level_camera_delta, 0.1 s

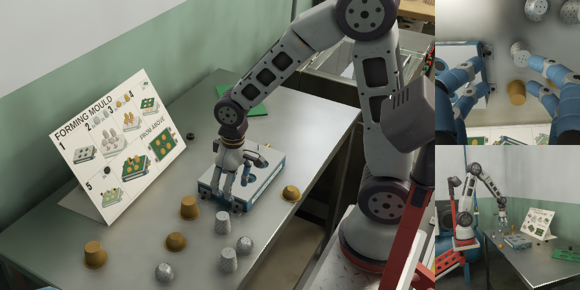R 38 843 944, 0 100 0, -52 0 -85, 53, tips 18 -36 147, 18 33 147, -18 33 147, -18 -33 147. Base. Camera 981, 0 60 80, 100 0 0

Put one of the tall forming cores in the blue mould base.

R489525489500500500493t500505499i500493498m500493498r500507498 B500500500
